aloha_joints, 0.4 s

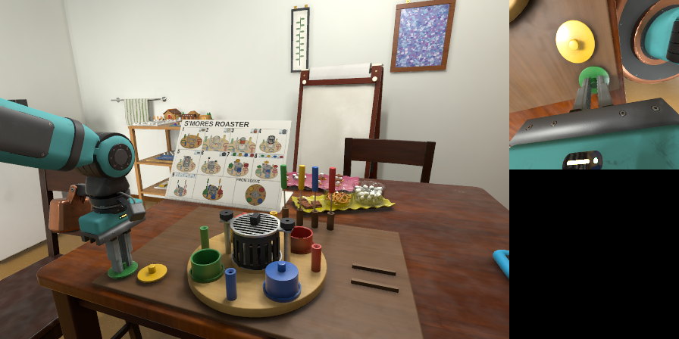R joints 0 -25 139 0 66 -92, 371 3 32, 0 0 -100, -100 -3 0, 13. Camera 36 -459 359, 87 41 -27, 42 -91 -3
[-0.008, -0.437, 2.427, 0.003, 1.147, -1.598, 0.12]

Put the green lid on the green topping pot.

[0.011, -0.445, 2.397, 0.003, 1.188, -1.617, 0.07]
